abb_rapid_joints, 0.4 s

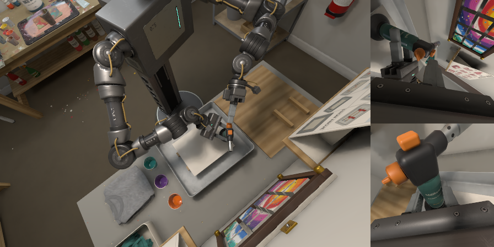R joints 50 45 -68 124 -25 -60 -75, 575 -163 173, 81 29 -52, 19 -95 -23, 38. L joints 76 13 -76 101 -39 -24 11, 558 -147 291, 35 -81 -47, 37 -34 87, 0. Torso joints 772. Base. Camera 645 -405 915, -33 21 -92, 77 62 -14
T_ROB_R: MoveAbsJ [49.8,45.2,-67.8,124.0,-25.4,-59.9,-74.9], vmax, fine, tool0;
T_ROB_R: g_MoveTo 37.9;
T_ROB_L: MoveAbsJ [76.2,12.9,-75.5,100.8,-39.4,-23.8,11.3], vmax, fine, tool0;
T_ROB_L: g_MoveTo 0.0;
Set_torso [771.9];
Set_base [0.0,0.0,0.0];

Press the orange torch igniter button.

T_ROB_R: MoveAbsJ [50.0,45.1,-67.8,124.1,-25.6,-60.1,-74.7], vmax, fine, tool0;
T_ROB_R: g_MoveTo 0.5;
T_ROB_L: MoveAbsJ [83.0,5.3,-78.2,85.7,-45.2,-12.6,3.5], vmax, fine, tool0;
